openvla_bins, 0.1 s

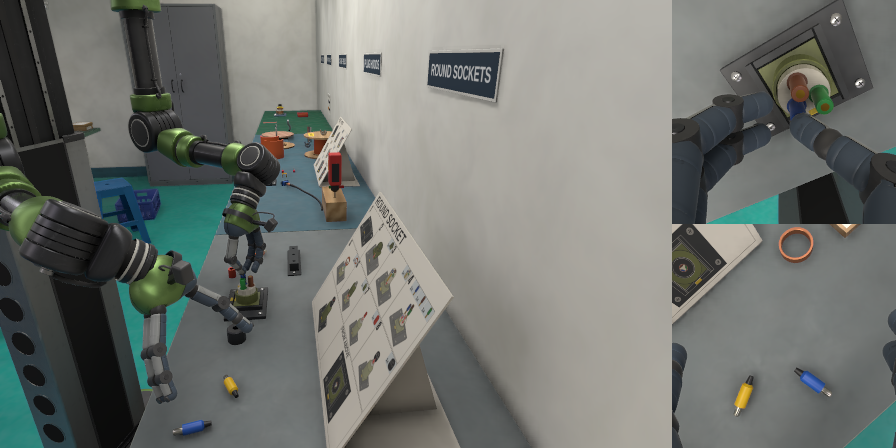R -178 180 585, 51 85 8, -52 38 -77, 126, tips 0 -75 146, 12 74 147, -12 74 147. L -204 99 953, 0 94 35, -47 31 -83, 11, tips 0 13 143, 12 -16 147, -12 -15 147. Base. Camera 531, 0 -93 -37

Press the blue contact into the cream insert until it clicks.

128 128 128 128 128 128 255 128 128 128 128 128 128 128 128 128 128 124 126 128 128 128 37 128 129 129 128 128 128 128 128 128 128 128 128
